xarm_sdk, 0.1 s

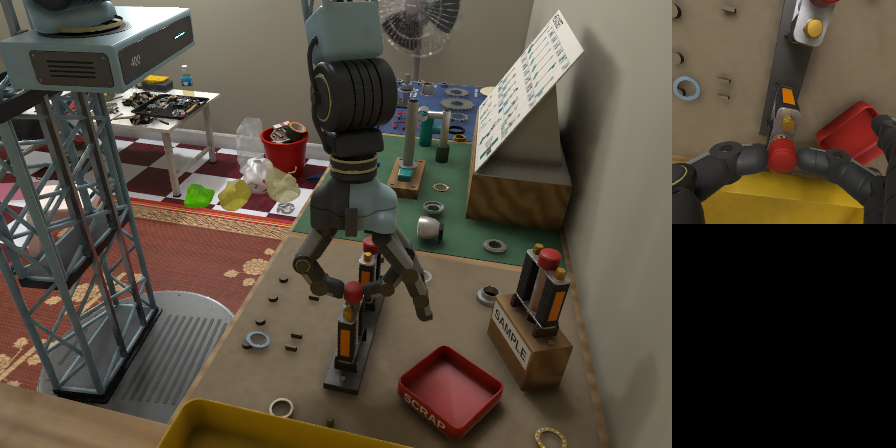R 597 -369 891, 4 -15 -99, 100 4 4, 22, tips 0 -25 157, 30 95 177, 0 20 160, -30 96 176. Base. Camera 634 -916 1359, -10 84 -54, 99 12 0
arm.set_servo_cartesian([597.1, -368.8, 891.3, 177.8, 8.4, 91.9])
arm.set_gripper_position(125)
arm.move_thumb(0.0, -25.3, 157.5)
arm.move_index(30.3, 94.8, 176.6)
arm.move_middle(0.0, 20.3, 159.7)
arm.move_ring(-30.3, 95.6, 175.7)
base.move(0.0, 0.0, 0.0)

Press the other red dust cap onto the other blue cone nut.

arm.set_servo_cartesian([596.2, -369.0, 885.2, 177.7, 8.4, 91.9])
arm.set_gripper_position(43)
arm.move_thumb(0.0, -21.3, 155.3)
arm.move_index(30.3, 94.7, 176.7)
arm.move_middle(0.0, 12.3, 155.7)
arm.move_ring(-30.3, 95.3, 175.9)
